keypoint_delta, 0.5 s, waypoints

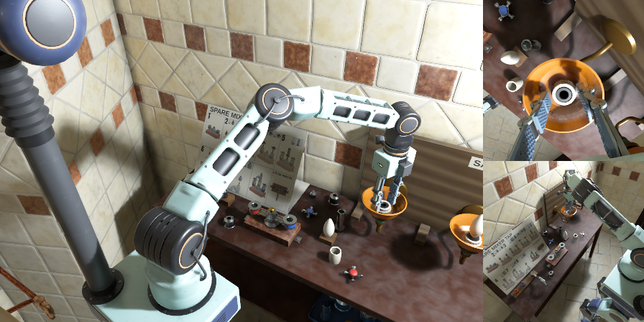R 372 808 835, -1 100 -1, 88 1 48, 50. Camera 991, -4 61 79, 100 6 0

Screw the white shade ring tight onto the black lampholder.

R500502500557500464443500536
